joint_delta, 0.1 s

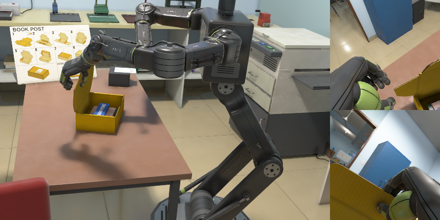R joints 91 22 -115 116 -13 -94 115, 554 -22 274, 83 8 -56, 56 -2 83, 2, tips 15 37 123, 21 54 124, 4 52 123, -13 51 121, -28 59 109. L joints 93 53 -96 98 74 -47 58, 574 187 231, 0 -35 -94, -100 2 -1, 25, tips 15 -27 124, 21 -66 126, 4 -67 126, -12 -67 122, -27 -70 109. Torso joints 437. Base. Camera 291 1575 762, -4 -91 -40, -100 1 8

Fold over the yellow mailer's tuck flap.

R466479454480375436519498t502519493i499491497m500498499r500498499l500499500 L500500500500500500500501t500500500i500500501m500500500r500499500l500500500 B500500500
